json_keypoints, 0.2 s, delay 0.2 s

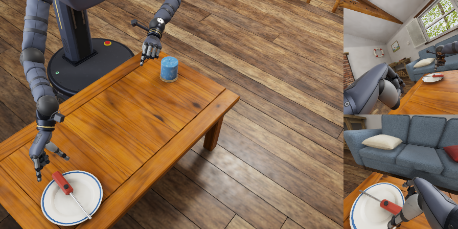R 610 -661 114, 52 0 -86, 0 -100 0, 71, tips 15 -11 123, 15 105 124, 6 44 73, -10 41 64, -21 39 58. L 548 -133 237, 26 -72 -64, -53 45 -72, 0, tips 21 -44 80, 18 -48 125, 6 -43 75, -10 -40 66, -23 -39 60. Camera 1293 -895 1124, -40 53 -75, 76 64 5
{"right": {"points": [547.7, -661.1, 217.2, 609.7, -616.0, 114.3, 609.4, -706.8, 114.3], "thumb": [15.1, -11.3, 123.3], "index": [14.9, 105.3, 123.8], "middle": [6.1, 43.6, 73.4], "ring": [-9.9, 41.0, 63.8], "little": [-21.4, 39.0, 57.5]}, "left": {"points": [517.0, -47.2, 314.1, 543.0, -129.0, 229.6, 553.5, -138.0, 244.0], "thumb": [20.9, -44.1, 80.2], "index": [17.7, -47.9, 124.6], "middle": [5.7, -43.4, 74.8], "ring": [-9.9, -40.1, 66.0], "little": [-22.5, -39.1, 59.6]}}

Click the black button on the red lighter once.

{"right": {"points": [511.1, -661.5, 252.8, 572.8, -615.1, 150.0, 572.8, -707.2, 149.7], "thumb": [15.0, -12.7, 123.2], "index": [14.9, 104.6, 123.7], "middle": [6.1, 43.8, 73.7], "ring": [-9.9, 40.0, 65.9], "little": [-21.1, 38.6, 59.7]}, "left": {"points": [517.0, -47.2, 314.3, 543.0, -128.9, 229.8, 553.6, -137.9, 244.2], "thumb": [21.4, -43.9, 80.0], "index": [17.3, -48.3, 125.1], "middle": [5.7, -43.4, 74.7], "ring": [-9.8, -40.1, 65.9], "little": [-22.5, -39.1, 59.5]}}
